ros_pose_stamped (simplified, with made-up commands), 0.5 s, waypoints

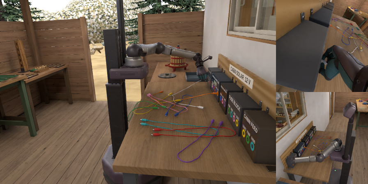R 631 225 845, 34 -4 -94, -11 -99 0, 0, tips 15 36 105, 19 57 108, 7 45 63, -10 43 56, -22 42 51. Base. Camera 321 -1429 1309, -16 93 -32, 99 15 -5
pose: {position: {x: 0.6305, y: 0.2254, z: 0.8455}, orientation: {x: 0.983, y: -0.055, z: 0.173, w: 0.009}}
gripper: {position: 0.0003}
thumb: {thumb_x: 0.0149, thumb_y: 0.0356, thumb_z: 0.1052}
index: {index_x: 0.0185, index_y: 0.0571, index_z: 0.1077}
middle: {middle_x: 0.0065, middle_y: 0.0448, middle_z: 0.0633}
ring: {ring_x: -0.0097, ring_y: 0.0428, ring_z: 0.0559}
little: {little_x: -0.0219, little_y: 0.0418, little_z: 0.0508}
base: {forward: 0.0000, left: 0.0000, turn_left: 0.000}

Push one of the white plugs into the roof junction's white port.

pose: {position: {x: 0.6435, y: 0.2287, z: 0.8472}, orientation: {x: 0.983, y: -0.053, z: 0.175, w: 0.008}}
gripper: {position: 0.0000}
thumb: {thumb_x: 0.0221, thumb_y: 0.0606, thumb_z: 0.0885}
index: {index_x: 0.0246, index_y: 0.0319, index_z: 0.0877}
middle: {middle_x: 0.0066, middle_y: 0.0445, middle_z: 0.0630}
ring: {ring_x: -0.0098, ring_y: 0.0430, ring_z: 0.0558}
little: {little_x: -0.0215, little_y: 0.0417, little_z: 0.0510}
base: {forward: -0.0001, left: -0.0001, turn_left: 0.000}
